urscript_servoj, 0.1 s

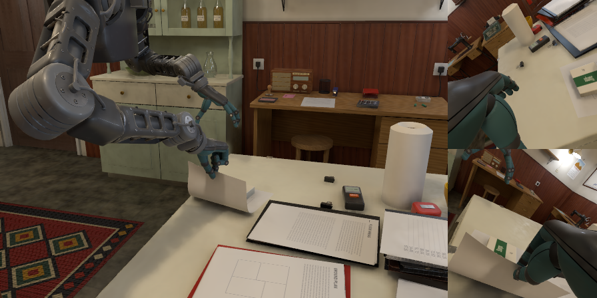R joints -1 62 -55 128 6 -25 34, 308 -116 123, 14 21 -97, 67 70 25, 0, tips 15 37 125, 17 51 126, 6 44 65, -10 42 57. L joints -21 54 -27 144 4 -67 48, 311 193 181, -1 1 -100, -98 20 1, 96, tips 15 23 117, 21 -117 118, 4 -118 119, -12 -118 115. Torso joints 471. Base. Camera 323 -1153 539, 1 95 -32, 100 -1 -1
servoj([-0.0173, 1.0872, -0.9577, 2.2397, 0.1060, -0.4294, 0.6007]) # right
rq_move(255) # right
set_thumb([0.015, 0.037, 0.125]) # right
set_index([0.017, 0.051, 0.126]) # right
set_middle([0.006, 0.044, 0.065]) # right
set_ring([-0.010, 0.042, 0.057]) # right
servoj([-0.3643, 0.9452, -0.4725, 2.5046, 0.0753, -1.1644, 0.8338]) # left
rq_move(0) # left
set_thumb([0.015, 0.023, 0.117]) # left
set_index([0.021, -0.117, 0.118]) # left
set_middle([0.004, -0.118, 0.119]) # left
set_ring([-0.012, -0.118, 0.115]) # left
set_torso([0.471])
set_base([0.000, 0.000, 0.0000])

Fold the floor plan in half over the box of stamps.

servoj([0.1776, 0.9701, -1.0564, 2.2575, 0.2773, -0.7547, 0.4928]) # right
set_thumb([0.016, 0.049, 0.122]) # right
set_index([0.018, 0.041, 0.122]) # right
set_middle([0.006, 0.044, 0.064]) # right
set_ring([-0.010, 0.041, 0.058]) # right
servoj([-0.3654, 0.9460, -0.4719, 2.5034, 0.0759, -1.1615, 0.8342]) # left
rq_move(1) # left
set_thumb([0.016, 0.023, 0.117]) # left
set_index([0.021, -0.117, 0.117]) # left
set_base([0.000, 0.000, 0.0001])
